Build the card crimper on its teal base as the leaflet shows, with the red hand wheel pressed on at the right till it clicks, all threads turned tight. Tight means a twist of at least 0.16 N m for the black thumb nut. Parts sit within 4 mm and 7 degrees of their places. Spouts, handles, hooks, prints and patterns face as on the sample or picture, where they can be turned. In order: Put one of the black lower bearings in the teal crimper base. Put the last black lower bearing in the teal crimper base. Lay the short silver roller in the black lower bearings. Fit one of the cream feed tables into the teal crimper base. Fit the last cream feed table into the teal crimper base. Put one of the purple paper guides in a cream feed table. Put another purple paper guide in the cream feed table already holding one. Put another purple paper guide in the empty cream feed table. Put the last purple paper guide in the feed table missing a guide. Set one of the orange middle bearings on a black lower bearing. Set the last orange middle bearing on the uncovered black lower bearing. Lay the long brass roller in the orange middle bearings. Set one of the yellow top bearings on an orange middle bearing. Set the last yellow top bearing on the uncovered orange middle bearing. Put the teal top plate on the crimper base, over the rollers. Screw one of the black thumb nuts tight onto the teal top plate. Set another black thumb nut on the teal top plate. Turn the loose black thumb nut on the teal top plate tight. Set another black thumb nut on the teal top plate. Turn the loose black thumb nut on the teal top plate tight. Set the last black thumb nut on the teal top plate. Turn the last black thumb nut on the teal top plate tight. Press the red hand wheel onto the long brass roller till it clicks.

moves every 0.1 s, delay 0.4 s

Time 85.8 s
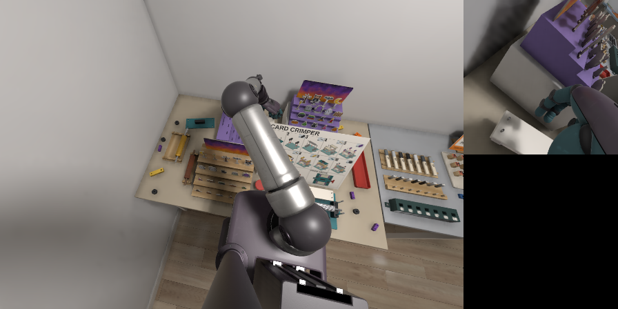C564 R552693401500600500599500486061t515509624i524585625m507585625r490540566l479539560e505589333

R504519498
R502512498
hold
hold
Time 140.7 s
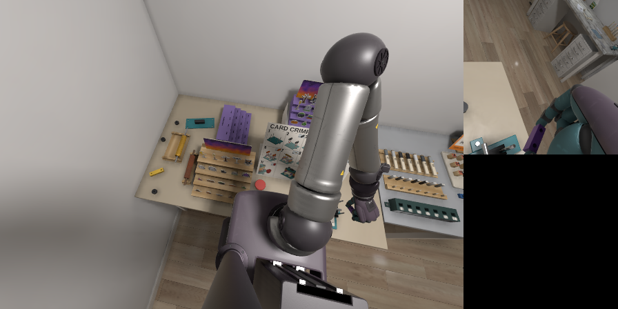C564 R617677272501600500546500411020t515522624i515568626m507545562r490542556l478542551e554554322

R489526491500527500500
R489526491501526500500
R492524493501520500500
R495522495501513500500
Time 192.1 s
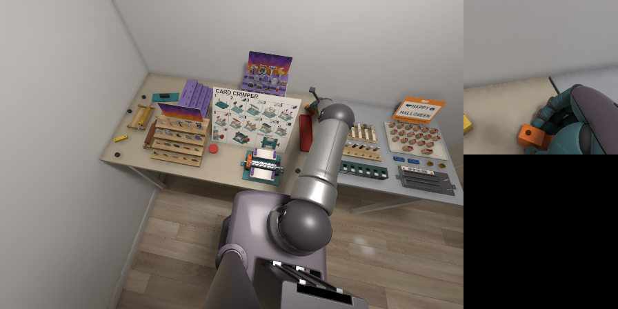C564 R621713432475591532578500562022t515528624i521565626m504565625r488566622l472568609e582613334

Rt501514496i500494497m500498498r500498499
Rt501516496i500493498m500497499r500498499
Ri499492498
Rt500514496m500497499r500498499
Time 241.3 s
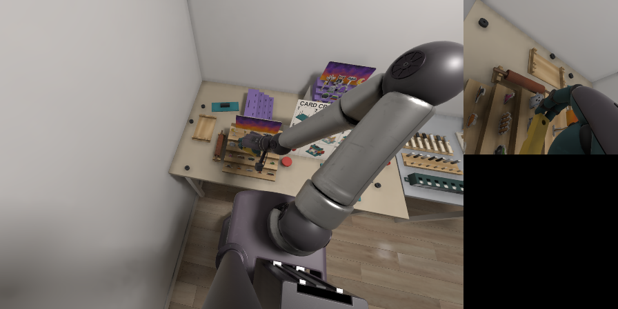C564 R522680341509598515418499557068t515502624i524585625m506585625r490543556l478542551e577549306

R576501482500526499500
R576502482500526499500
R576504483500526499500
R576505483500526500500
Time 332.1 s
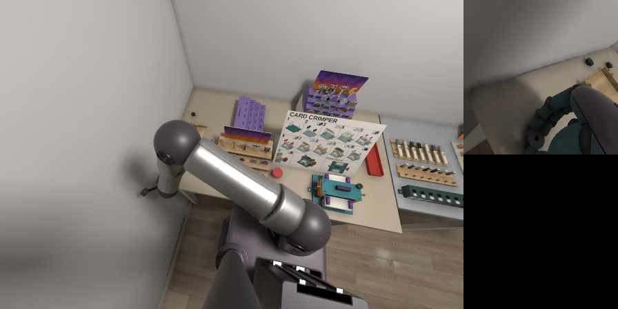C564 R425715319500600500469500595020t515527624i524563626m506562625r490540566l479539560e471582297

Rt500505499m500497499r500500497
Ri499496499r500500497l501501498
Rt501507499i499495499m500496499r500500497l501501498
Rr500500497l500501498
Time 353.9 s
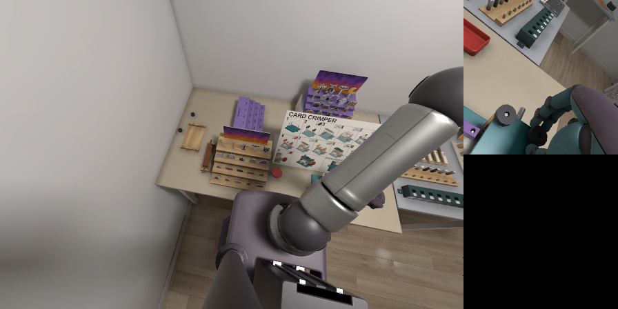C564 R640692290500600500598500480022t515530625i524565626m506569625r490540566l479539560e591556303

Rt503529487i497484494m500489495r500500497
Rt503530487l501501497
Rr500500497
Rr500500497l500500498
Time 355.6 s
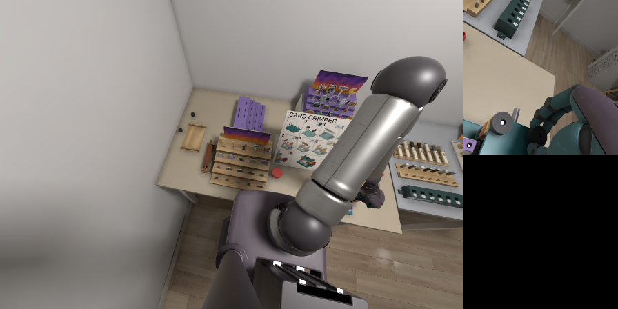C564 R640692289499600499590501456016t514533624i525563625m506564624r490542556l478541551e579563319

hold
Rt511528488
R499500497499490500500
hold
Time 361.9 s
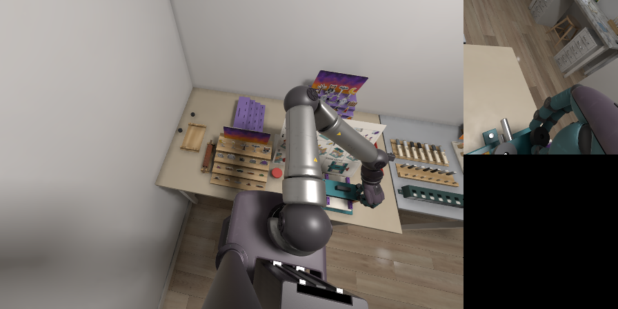C564 R641692290499600501546501411015t509533623i524560625m506566625r490543556l478542551e551603343

hold
hold
Rt506529487i497486494m500481492
R499500499t502527488
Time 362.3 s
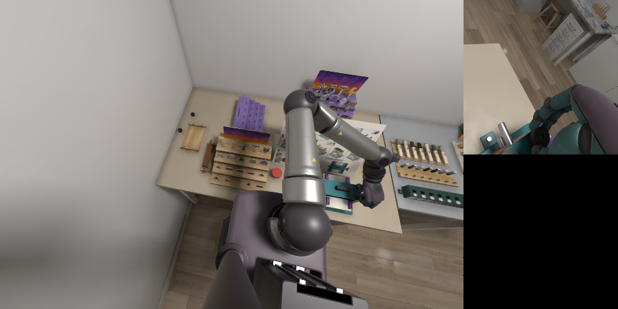C564 R641692290499600501538501407015t509533623i525560624m507566625r490543556l478542551e552607343

hold
Rt500527488
hold
R500500499500500500500
hold
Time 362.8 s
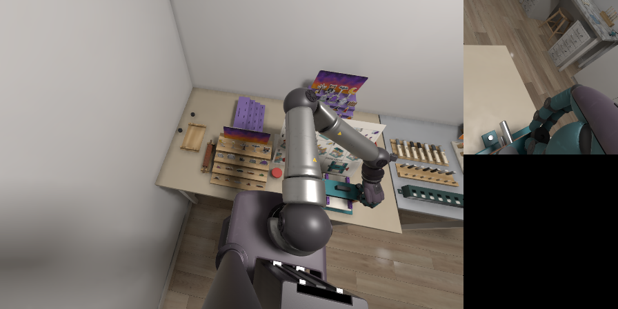C564 R641692290499600501542501409012t520536623i524559624m507566625r490543556l478542551e552605344

hold
Rt499527488i497488495
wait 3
Rt498527488
Rt498525489i497489496m499482493
Rt499511496i499495498m499492497
Rt501500500i500501500m500501500
Rt501497500i500502500m500502500
Rt500496500i500504500m501504500
Rt498491500i500507500m501506500r500499502l500499501
Rt497489501i500509501r500498506l500500503
Rt496489501m500501500r500499505l500499503
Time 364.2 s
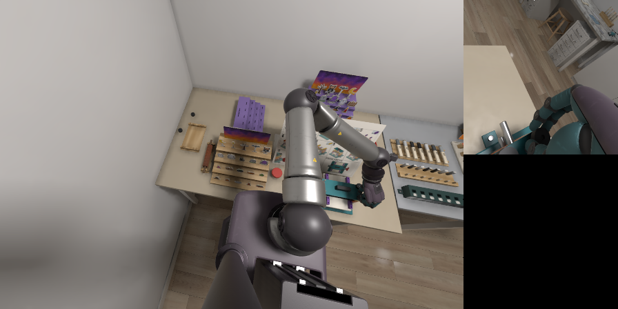C564 R642692290499600501542501409015t519534624i524560624m506567625r490543556l478542551e552606344

Rt496491501i500502501m499497500r500499503l501498506
Rt496494501m499496500r500500502
Rl500500503
Rr500500502l500500502
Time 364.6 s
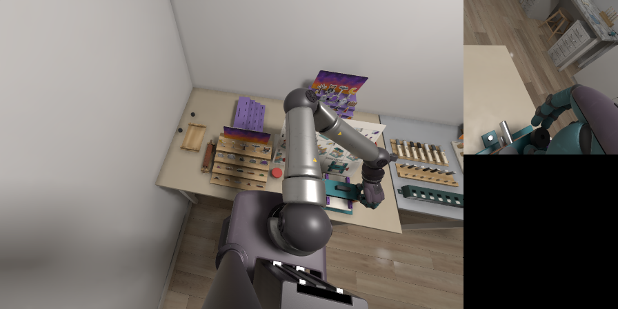C564 R642692290499600501542501409030t518526624i524568625m507573625r490541560l478541553e552605344

Rt498499500r500500502
hold
Rt499500500r500500502
Rt499501500
R499496499t499502500
R498489498r500499501
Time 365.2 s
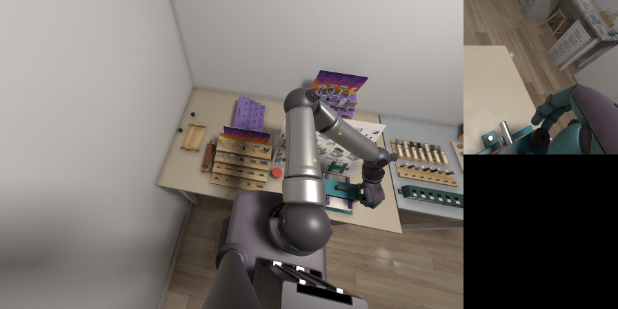C564 R642692290499600501542501409034t514521625i524569626m506569625r490541564l478539559e552605344

R498476498t500502500
R499463498t501502500
R499460499t502501500
R500464499
R500476499
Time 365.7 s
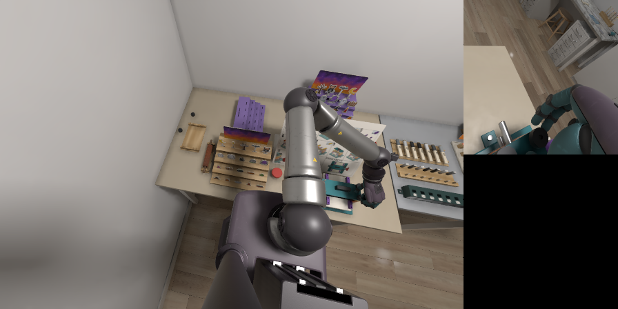C564 R641690290499600501542501409032t513523624i524569626m506569625r490540566l478539559e552605344

hold
R500494499
hold
hold
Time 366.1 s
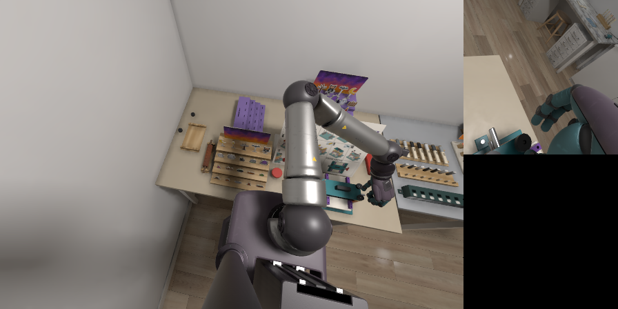C564 R641679290499600501542501409031t515524625i524569626m506569625r490540566l478539559e550598343

hold
hold
B500505500
B500518500
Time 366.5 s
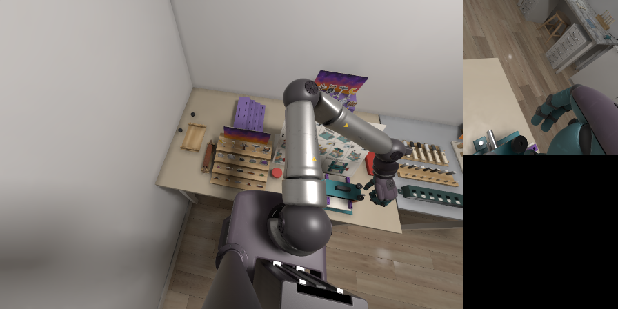C564 R641677290499600501542501409031t515524625i524569626m506569625r490540566l478539559e549596343

B501534500
B502548500
B502556501
B501559501
B501556500
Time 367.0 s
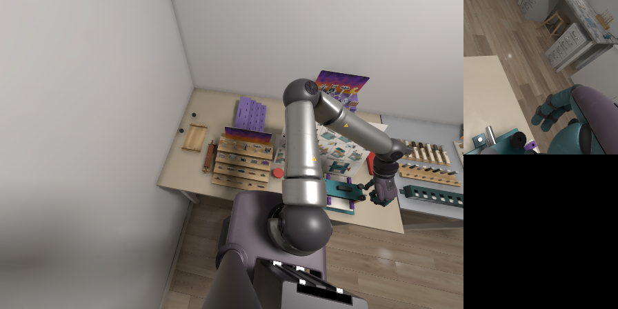C564 R640678290499600501542501409031t515524625i524569626m506569625r490540566l478539559e549596343

B501548500
B501535500
B501519500
hold
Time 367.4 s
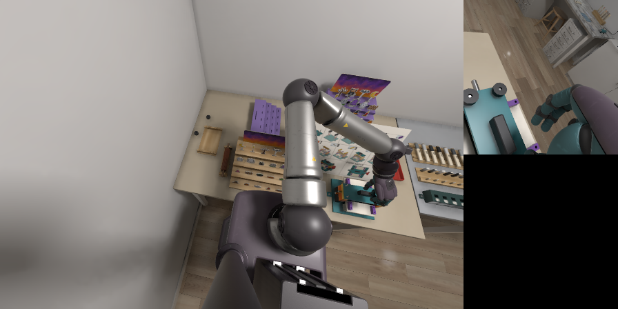C564 R641677290499600501542501409031t515524625i524569626m506569625r490540566l478539559e552596342

hold
hold
hold
hold
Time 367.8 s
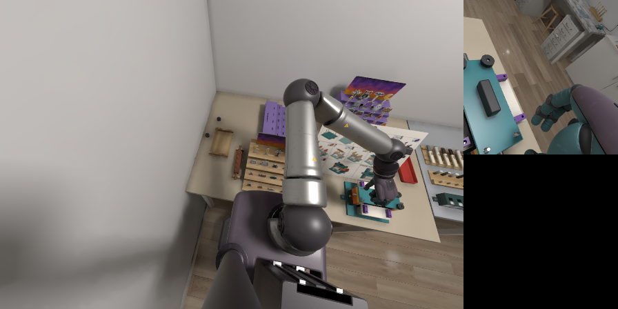C564 R642677290500600501542501409031t515524625i524569626m506569625r490540566l478539559e551596342

hold
hold
hold
R496496502500497500500
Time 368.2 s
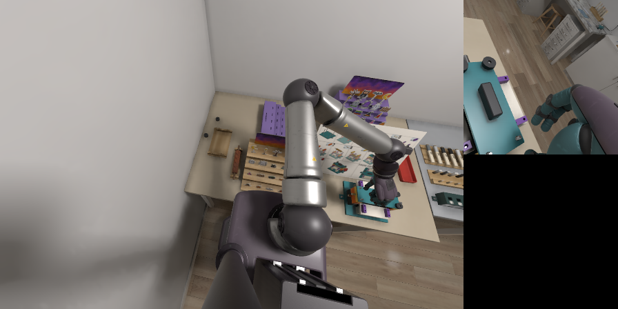C564 R641677290499600501542501409031t515524625i524569626m506569625r490540566l478539559e549596343

R490492507500494500500
R479483515500488500500
R469476522500482500500
R461471527500478500500
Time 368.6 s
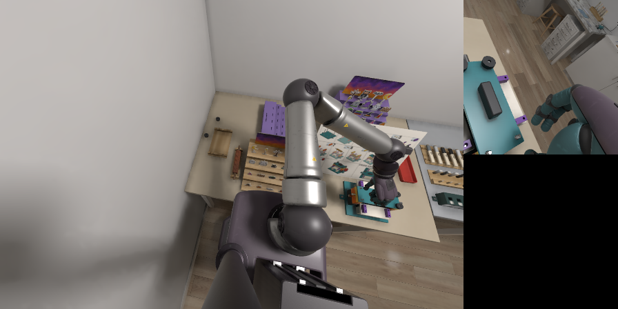C564 R641677290499600501542501409031t515524625i524569626m506569625r490540566l478539559e549596343

R457469530500475500500
R455469532500474500500e430466476
R454470533500473500500e430468470
R454471533500473500500e433470465
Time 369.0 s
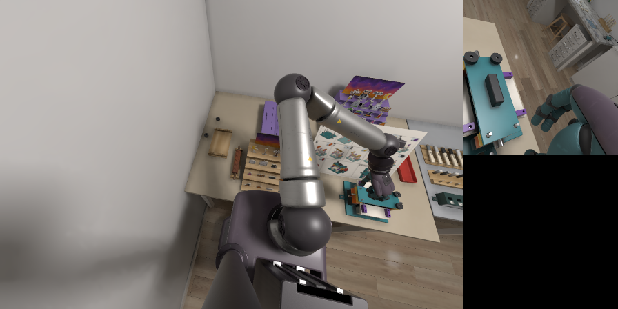C564 R635672295499600500553501415031t515524625i524569626m506569625r490540566l478539559e541591342

R454473533500473500500e437471461
R455475533500473500500e441472457
R455477533500473500500e445475454
R455479532500473500500e450477452
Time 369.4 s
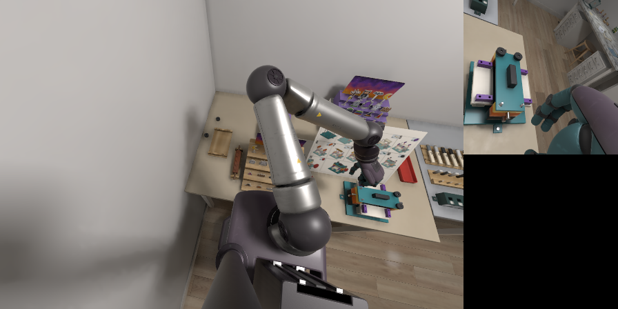C564 R621662305499600500574501433031t515524625i524569626m506569625r490540566l478539559e520580336

R455481532501473500500e455479450
R455483532501473501500
R455485533500473501500
R455486533500473500500
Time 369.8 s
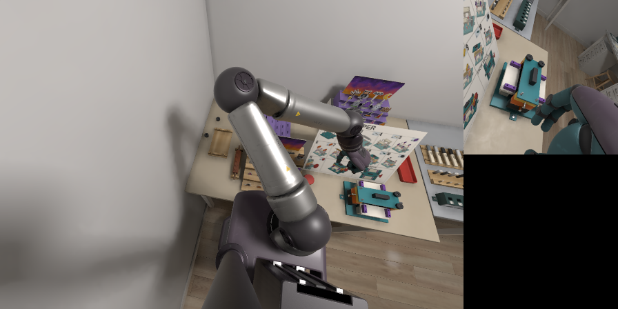C564 R608655316500600500590500457031t515524625i524569626m506569625r490540566l478539559e501572323

R455488533500473500500
R455490533500473500500
R455492533500473500500
R455493533500473500500
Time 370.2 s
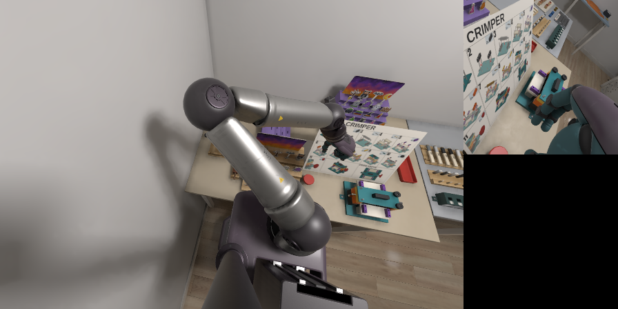C564 R594649327499600500599501485031t515524625i524569626m506569625r490540566l478539559e488565308

R455495533501473501500
R455497533501473501500
R455500533501473501500
R455502533500473500500
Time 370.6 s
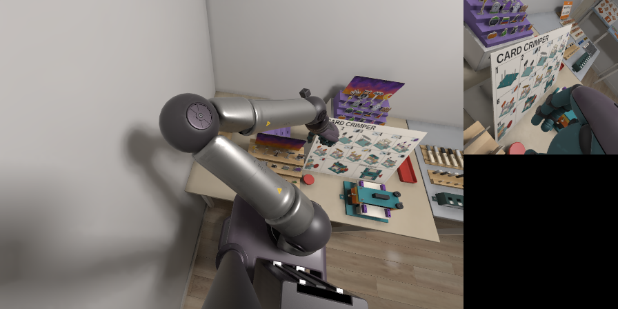C564 R580646337500600499599500514031t515524625i524569626m506569625r490540566l478539559e481561294

R455504533500473500500e509485484
R455505533500473500500e512485490
R455507533501473500500e515483495
R455509533501473501500e519482501
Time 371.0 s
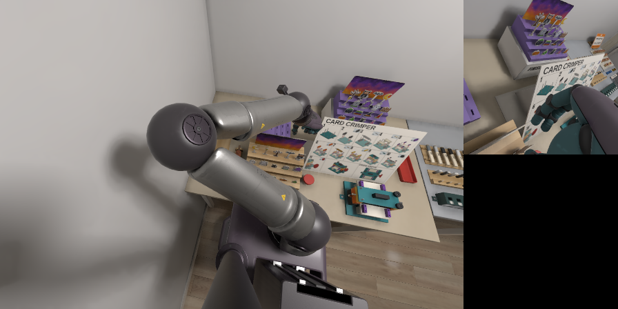C564 R564646349500600500590500544031t515524625i524569626m506569625r490540566l478539559e482554283

R455511533501473501500e523482506
R455513533501473501500
R455515533501473500500
R455517533501473500500
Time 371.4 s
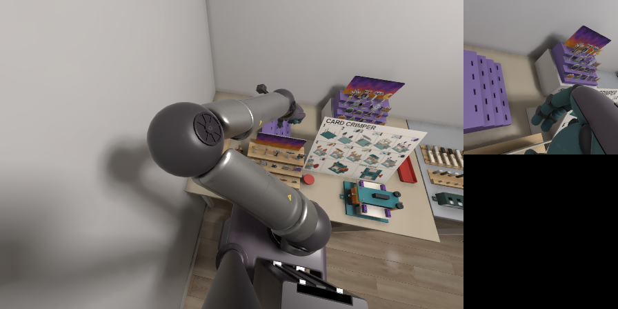C564 R552648358500600499576500566031t515524625i524569626m506569625r490540566l478539559e484551280

R455520533500473500500
R455522533500473501500
R455523533500473501500
R455525533501473501500
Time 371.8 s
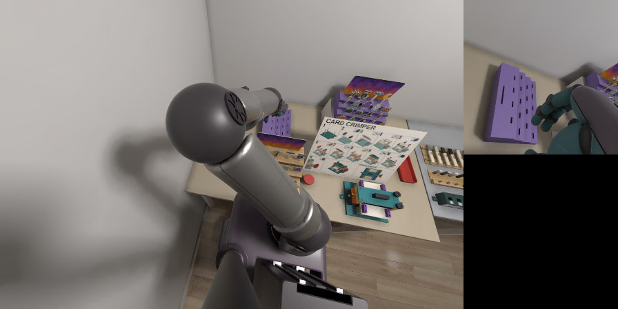C564 R538652369500600500554500584031t515524625i524569626m506569625r490540566l478539559e491545283

R455527533501473501500
R455531533501473501500
R455533533501473501500
R455535533501473501500
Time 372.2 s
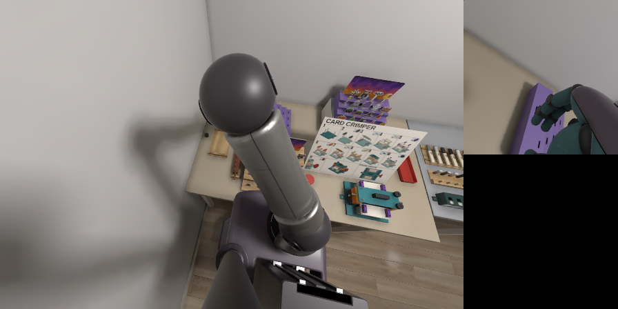C564 R524659379501600499528501596031t515524625i524569626m506569625r490540566l478539559e501543293

R455537533501473501500
R455540533500473501500
R455543533500473501500
R456546533500473501500
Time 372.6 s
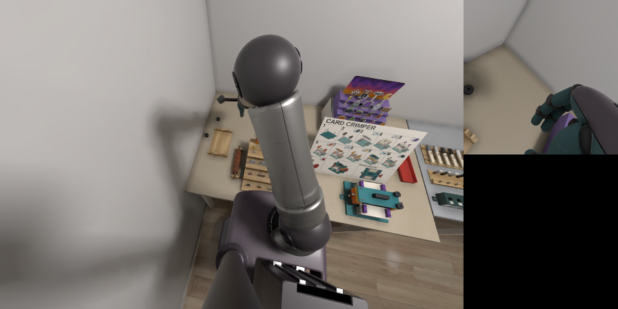C564 R510669390501600499499501600031t515524625i524569626m506569625r490540566l478539559e512546307

R457548533500473501500
R459547531500475501500
R462544529500476501500
R470536522501481501500
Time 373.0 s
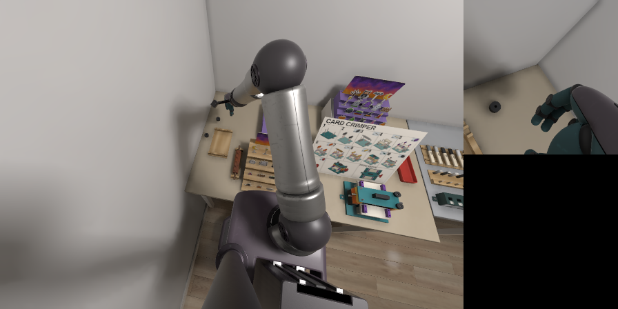C564 R495681401501600500470501595031t515524625i524569626m506569625r490540566l478539559e521557322

R479527515501486501500
R489517508
R495509503500496500500
hold
